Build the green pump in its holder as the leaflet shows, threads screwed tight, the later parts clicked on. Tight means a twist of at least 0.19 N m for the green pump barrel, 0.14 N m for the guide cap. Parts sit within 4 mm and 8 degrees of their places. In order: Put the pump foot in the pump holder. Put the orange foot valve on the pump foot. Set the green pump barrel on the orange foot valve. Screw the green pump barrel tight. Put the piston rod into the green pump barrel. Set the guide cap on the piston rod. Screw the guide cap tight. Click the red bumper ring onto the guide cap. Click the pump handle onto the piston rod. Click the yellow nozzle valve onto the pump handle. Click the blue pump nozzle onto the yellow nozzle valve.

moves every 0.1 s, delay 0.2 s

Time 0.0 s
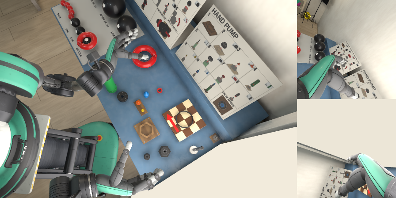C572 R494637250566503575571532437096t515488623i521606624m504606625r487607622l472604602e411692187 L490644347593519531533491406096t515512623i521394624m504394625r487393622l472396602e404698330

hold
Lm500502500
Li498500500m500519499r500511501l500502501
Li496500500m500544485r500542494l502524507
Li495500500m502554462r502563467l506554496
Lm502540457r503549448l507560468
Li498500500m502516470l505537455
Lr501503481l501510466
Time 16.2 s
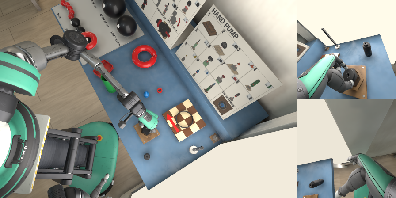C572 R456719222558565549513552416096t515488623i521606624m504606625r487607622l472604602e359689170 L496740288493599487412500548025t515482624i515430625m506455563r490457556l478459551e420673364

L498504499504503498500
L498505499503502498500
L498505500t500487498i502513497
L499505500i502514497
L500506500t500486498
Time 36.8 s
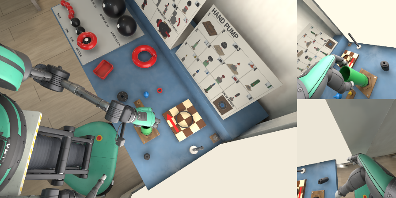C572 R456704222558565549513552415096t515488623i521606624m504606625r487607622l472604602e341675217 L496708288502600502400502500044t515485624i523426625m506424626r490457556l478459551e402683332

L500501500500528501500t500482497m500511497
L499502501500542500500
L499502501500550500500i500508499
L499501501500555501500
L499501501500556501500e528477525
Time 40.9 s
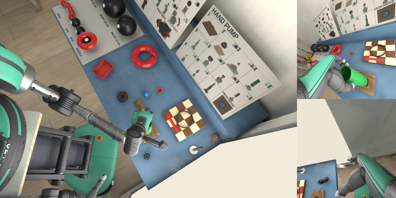C572 R457705222558565549512552415096t515488623i521606624m504606625r487607622l472604602e341675217 L496709290502600500479500402056t515489625i524418625m507418625r490460566l479461560e416680303

hold
L499500500500499500500t500498500i500503500m500503500e498500495
L499500500500498500500t500495500i500505500m500505500e497500494
Li500505500m500505500
Lt500496500i500505500m500505500
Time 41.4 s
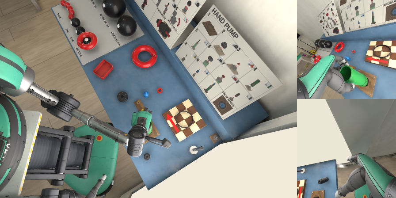C572 R456705222558565549513552415096t515488623i521606624m504606625r487607622l472604602e341675217 L495709290501600500486500401054t515488625i524419625m507419625r490460566l479461560e416679299

Lt500499500i500501500m500501500
L500500500500502500500t500488498i499505499m500505498r500500499l500500499
L500500500500512500500t501475495i499510498m499510497r500500497l501500497e499504520
L500500500501525500500t502468492i499515497m499514496e499507540
L500501501501539500500t502470492r500500497l501499497
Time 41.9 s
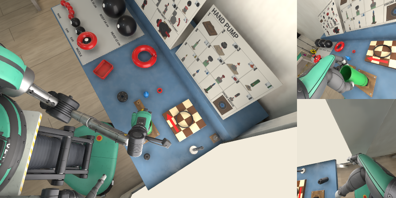C572 R456704222558565549513552415096t515488623i521606624m504606625r487607622l472604602e341675217 L495709289501600500484500401046t515484624i524423625m507423625r490460565l478461559e416679299

L500501501500548501500t502470492i498517497m500516496r500500497l501500497e485507552
L500501500500553501500t502472493i498516497m500515496l500500498
L501501500500554500500t502473493m500514496r500500497l500500498
L501502499499554500500t501476495i499513498m500512497l500500498
L500502500499553500500t501479496i499511499m500510498r500499497l500499498
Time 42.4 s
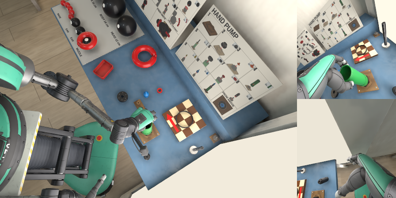C572 R456704222558565549513552416096t515488623i521606624m504606625r487607622l472604602e341675217 L495709289501600501415501447044t516483624i523424625m506424625r490460560l479461554e409682327

L500502500500553500500t500481497i499510499m500509498l500499498
L500502500500554500500t500483497
L500502499499554500500t500484497i500509498m500508498r500499499l500499499
L499501500499553501500i500508499l500499499
L499501500499553501500t500482497i499509499r500499499
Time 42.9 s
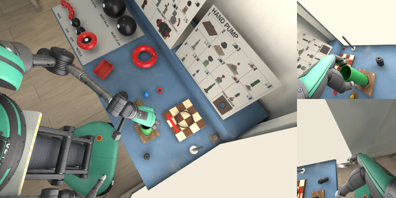C572 R456704222558565549513552415096t515488623i521606624m504606625r487607622l472604602e341675217 L495709288501600501407500538045t515484624i524424625m506424625r490459557l478459552e409673352

L500502500499554501500t500479496i499510499m500510498r499499499e524478513
L500502501499554501500t501478496i499511498r499499499
L500501500499554501500r500498499
L500501500500554500500
L500501500500552500500
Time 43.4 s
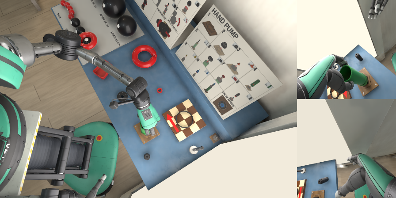C572 R456704222558565549513552415096t515488623i521606624m504606625r487607622l472604602e341675217 L495709289501600501467499594044t515484624i524424625m506424625r490458556l478458551e419663358

L500501500500545501500
L500501500500534501500t500479496
L499501500500519501500
hold
hold
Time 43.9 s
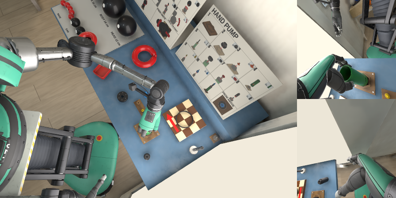C572 R457705222558565549512552415096t515488623i521606624m504606625r487607622l472604602e341675217 L495709289501600500542500591044t515484624i524424625m506425625r490457556l478458551e436659347

hold
L500500499501502500500t501485498i499508499m500507498
L500500499501500500500t500495500i500503500m500502500
L500500499500489500500t500501500i500499500m500499500
L500500500500475500500t500501500i500499500
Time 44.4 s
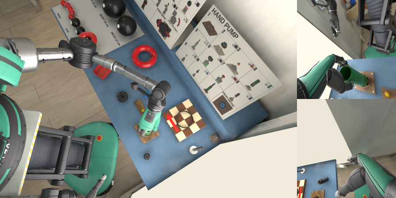C572 R456704222558565549513552415096t515488623i521606624m504606625r487607622l472604602e341675217 L495709289501600500544499590045t515485624i524424625m506424625r490457556l478458551e436659347

L500501501500460500500t500501500i500498500m500498500
L500500501500451499500t500501500i500497500m500498500
L500500501499447499500t501503500i500495500m500495500r500501501l500501501
L500499500499446499500t501502500r500501502l501502503e465508518
L500499499499446499500r500502506l501502505
